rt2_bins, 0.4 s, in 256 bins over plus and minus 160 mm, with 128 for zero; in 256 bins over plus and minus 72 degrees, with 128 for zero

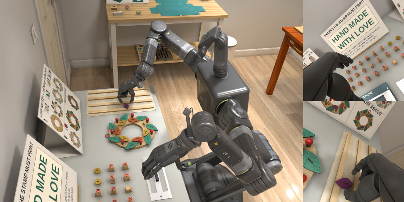R 477 -199 870, -2 1 -100, 98 -22 -2, 23, tips 15 20 125, 15 73 126, 6 43 74, -10 40 66, -21 39 59. L 424 480 1109, 2 0 -100, -100 0 -2, 96, tips 15 12 123, 21 -106 124, 4 -106 125, -13 -107 122, -28 -104 102. Base. Camera 597 1098 1898, -16 -77 -62, -98 17 3

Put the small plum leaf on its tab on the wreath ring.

0 128 128 118 128 128 125 193 128 128 128 128 128 128 128 128 128 128 128 128 128 128 128 128 128 128 128 128 128 0 128 128 128 128 128 128 128 128 128 128 128 128 128 128 128 128 128 128
